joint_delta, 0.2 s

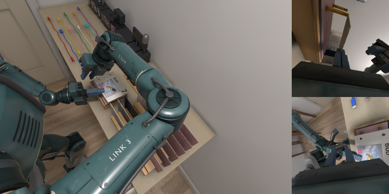R joints 88 -2 -100 80 -60 66 -6, 333 157 165, -42 32 -85, 87 -11 -47, 26. L joints -1 50 -64 121 90 43 -153, 357 103 97, 89 -45 2, 1 5 100, 1. Torso joints 432. Base. Camera 209 -249 665, 43 31 -85, 74 -65 14

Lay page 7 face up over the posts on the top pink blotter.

R500533497527512493477500 L499510501499492502514499
